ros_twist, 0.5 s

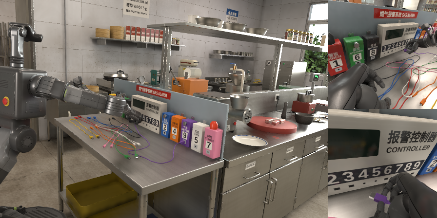R 577 -387 55, 41 24 -88, 48 -88 -1, 3, tips 19 33 107, 18 59 109, 6 44 64, -10 41 57, -21 40 52. L 574 -17 134, -47 -47 -74, -71 70 0, 13, tips 15 -27 124, 15 -66 125, 6 -44 74, -10 -41 66, -21 -39 59. Base. Camera -834 -1271 526, 88 42 -21, 44 -89 6

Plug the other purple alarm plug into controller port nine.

right_twist: {linear: {x: -0.084, y: -0.133, z: 0.000}, angular: {x: -0.01, y: 0.06, z: -0.98}}
right_gripper: {position: 0.000}
right_thumb: {thumb_x: 0.000, thumb_y: 0.000, thumb_z: 0.000}
right_index: {index_x: 0.000, index_y: 0.000, index_z: 0.000}
right_middle: {middle_x: 0.000, middle_y: 0.000, middle_z: 0.000}
right_ring: {ring_x: -0.002, ring_y: 0.002, ring_z: -0.001}
right_little: {little_x: 0.000, little_y: 0.000, little_z: 0.000}
left_twist: {linear: {x: 0.000, y: 0.000, z: 0.000}, angular: {x: 0.00, y: 0.00, z: 0.00}}
left_gripper: {position: 0.013}
left_thumb: {thumb_x: 0.000, thumb_y: 0.000, thumb_z: 0.000}
left_index: {index_x: 0.000, index_y: 0.000, index_z: 0.000}
left_middle: {middle_x: 0.000, middle_y: 0.000, middle_z: 0.000}
left_ring: {ring_x: 0.000, ring_y: 0.000, ring_z: 0.000}
left_little: {little_x: 0.000, little_y: 0.000, little_z: 0.000}
cmd_vel: {linear: {x: 0.000, y: 0.000}, angular: {z: 0.000}}
